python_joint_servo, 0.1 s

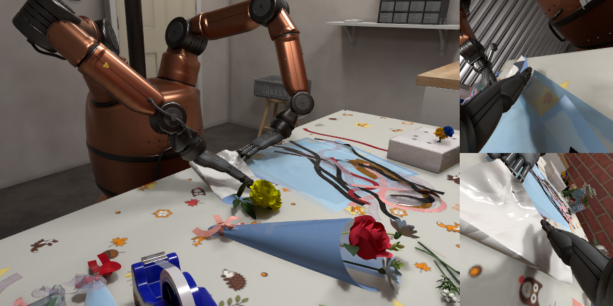R joints 43 60 35 110 -110 11 29, 485 -150 741, 1 1 -100, 69 72 2, 25, tips 47 87 62, 23 121 81, 5 129 86, -15 122 82. L joints 3 65 -7 90 39 49 -145, 438 58 726, -4 -15 -99, 31 94 -15, 25, tips 46 -87 62, 22 -120 81, 4 -130 85, -15 -122 82. Torso joints 71. Camera 1054 -745 1148, -62 70 -35, 74 67 1
right.servo_j([0.749, 1.040, 0.609, 1.912, -1.919, 0.189, 0.505])
right.gripper.move(0.025)
right.move_thumb(0.047, 0.087, 0.062)
right.move_index(0.023, 0.121, 0.081)
right.move_middle(0.005, 0.129, 0.086)
right.move_ring(-0.015, 0.122, 0.082)
left.servo_j([0.044, 1.142, -0.130, 1.569, 0.684, 0.863, -2.533])
left.gripper.move(0.025)
left.move_thumb(0.046, -0.087, 0.062)
left.move_index(0.022, -0.120, 0.081)
left.move_middle(0.004, -0.130, 0.085)
left.move_ring(-0.015, -0.122, 0.082)
torso.move(0.071)

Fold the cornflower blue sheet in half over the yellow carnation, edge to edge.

right.servo_j([0.719, 1.031, 0.579, 1.899, -1.874, 0.178, 0.485])
right.gripper.move(0.023)
right.move_thumb(0.046, 0.088, 0.062)
right.move_middle(0.003, 0.125, 0.091)
left.servo_j([0.035, 1.144, -0.136, 1.569, 0.681, 0.851, -2.527])
left.gripper.move(0.022)
left.move_index(0.023, -0.120, 0.081)
left.move_middle(0.004, -0.123, 0.092)
left.move_ring(-0.015, -0.121, 0.083)
